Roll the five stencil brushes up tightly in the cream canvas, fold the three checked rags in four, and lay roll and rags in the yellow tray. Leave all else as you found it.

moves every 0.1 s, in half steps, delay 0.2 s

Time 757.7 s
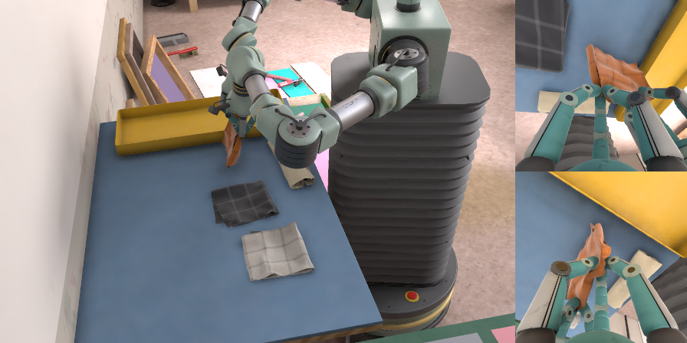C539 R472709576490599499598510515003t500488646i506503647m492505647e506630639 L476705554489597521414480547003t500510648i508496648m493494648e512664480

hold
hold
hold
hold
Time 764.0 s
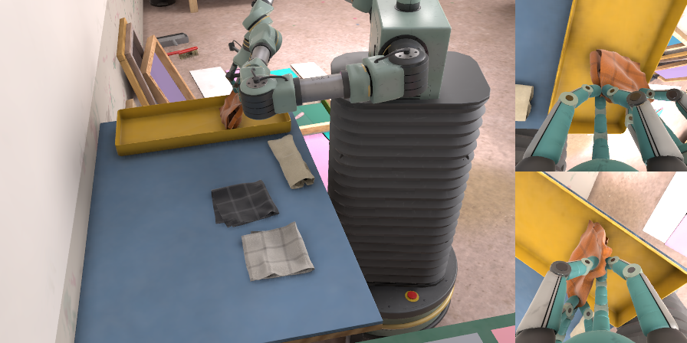C539 R473719635470595495594530517003t500488646i506503647m492505647e520632694 L478716613469593518418464545003t500510648i508496648m493494648e491666532

R526518503502496501500 L530522503502496501500e500500509
R526520503502496501500 L530524503502496501500e500504512
R526520503502496501500 L528524504502496501500e501512507
R524522502503496499500 L529526502e501510507
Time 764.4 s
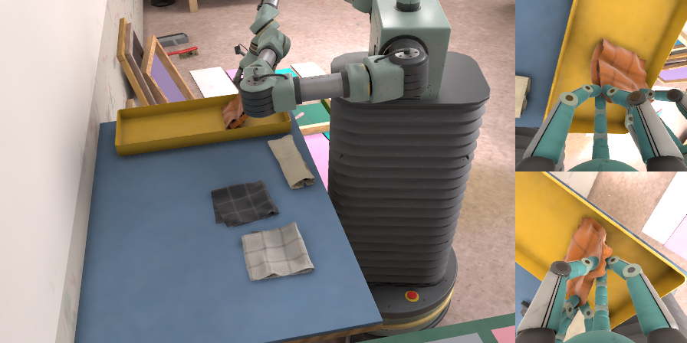C539 R477723636469595495593531520003t500488646i506503647m492505647e521634696 L483721614468593518417463542003t500510648i508496648m493494648e491666534

R522522501503496499500 L526526503502496501500e500502509
R522522501502496501500 L526526503501496498500
R520524502502494501500 L524528502503496499500
R518524501 L522528501503496499500e502516508
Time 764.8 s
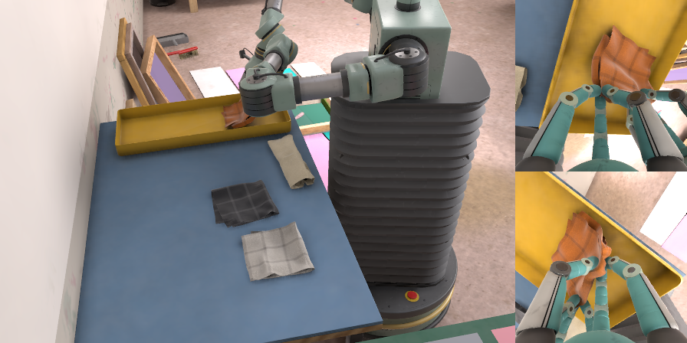C539 R481727637469595495592531523003t500488646i506503647m492505647e520636696 L488726614467593518416463540003t500510648i508496648m493494648e491667536

R516520500500496500500 L518526501502496501500e501508510
R513516501500496500500 L515522501500496500500e500502512
R511512501 L512518500e501504507
R509510500 L509512500500498500500e500502504
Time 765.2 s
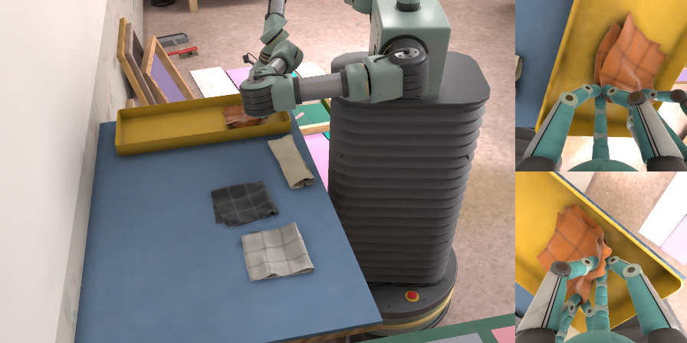C539 R484732637469595495592531525003t500488646i506503647m492505647e520639697 L491731615467593518415462537003t500510648i508496648m493494648e492669538

Le500504500
hold
L504498497
hold
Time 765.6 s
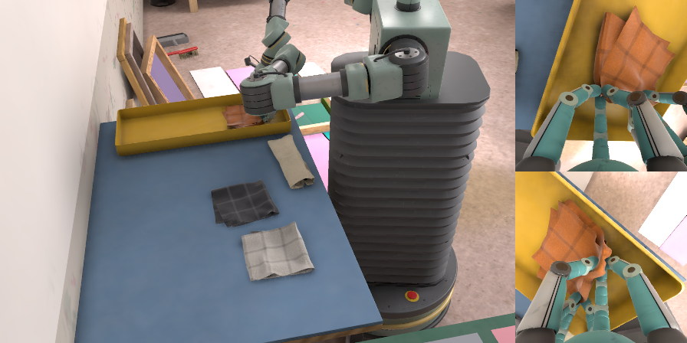C539 R486734637469595494591531527003t500488646i506503647m492505647e520641698 L493734615467593517415462536003t500510648i508496648m493494648e492669539

hold
Ri479489484m521487485 Lt500481490i478513485m521513485
Rt500509495i486493489m514491490 Lt500488493i485508490m513509490
Rt500498499i502502496m500500497 Lt500502497i500500496m499501496
Rt500490501i512508499m489506500 Lt500512499i511493499m489495499
Rt500489501i514509500m487507500 Lt500513500i513492500m487494500
Rt500491501m488506501 Lt500511501i512493502m488494501
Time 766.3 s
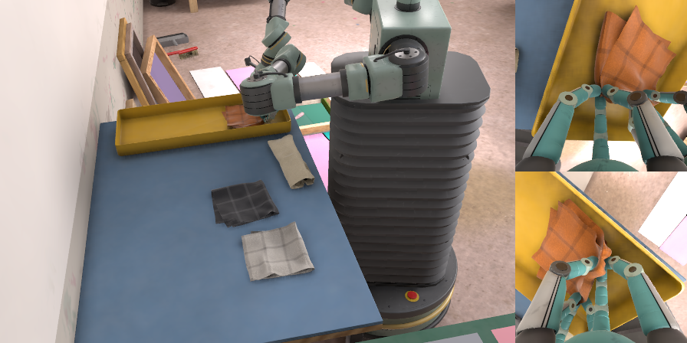C539 R486734637469595494591531527004t500487645i507503646m492505646e520641698 L493734615467593517415462536004t500511647i508496647m492494647e492669539

Rt500497501i505503501m495503501 Lt500504500i506497501m495497500
Rm499500501 Li501499500
Rt500501500 Lt500499500
hold
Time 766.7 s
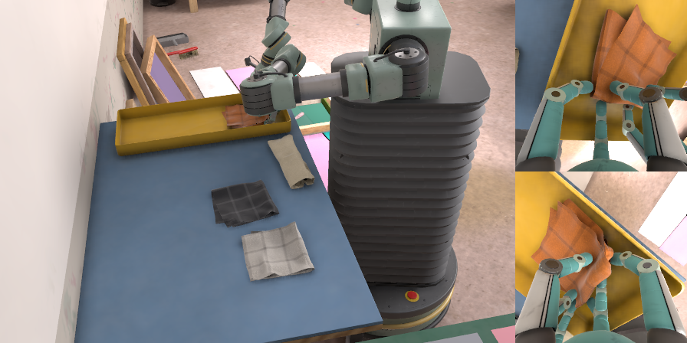C539 R486734637469595494591531527031t500476647i520512646m480512646e520641698 L493734615467593517415463536031t500524647i520488647m480488647e492669539

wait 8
R505494498 L504494500
R509492500 L507490499
R513486501502500501500 L511484501502500501500
R518484501 L513482501
R521480500 L515478501
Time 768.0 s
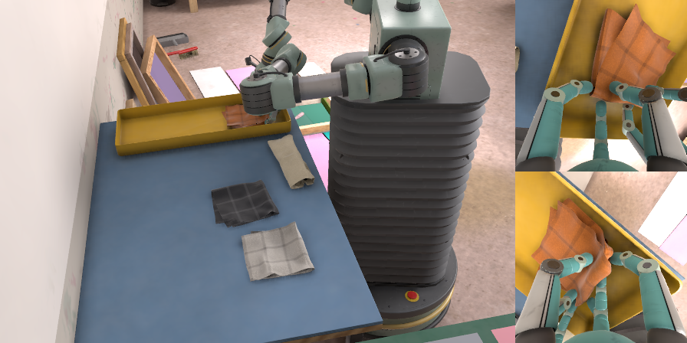C539 R486734637469595494591531527030t500477647i520512647m480511647e520641698 L494733615467593517415462536030t500523647i520488647m480488646e492669540

R521476500 L516474500
R518472501 L516472500
R517470502 L514470499
R515470501 L512470500
